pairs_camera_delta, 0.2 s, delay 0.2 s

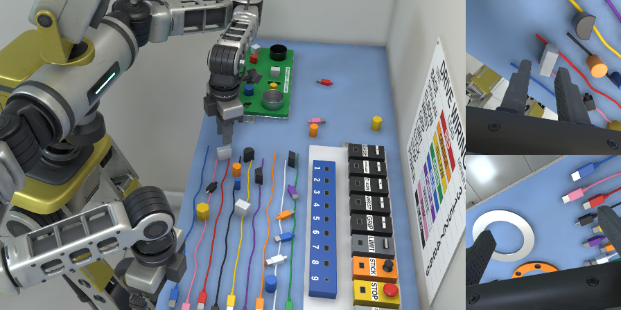R -119 234 942, 0 72 69, 36 -64 68, 110. L -20 -49 1328, -1 72 69, 38 64 -67, 27. Base. Camera 1800, 0 -72 -69

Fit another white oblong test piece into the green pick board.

R: position x=+0 y=-1 z=+0 | L: position x=-1 y=+15 z=+3 rotation rx=-0.3 ry=+4.4 rz=+3.1 | base forward=+0 left=+0 turn_left=+0.0
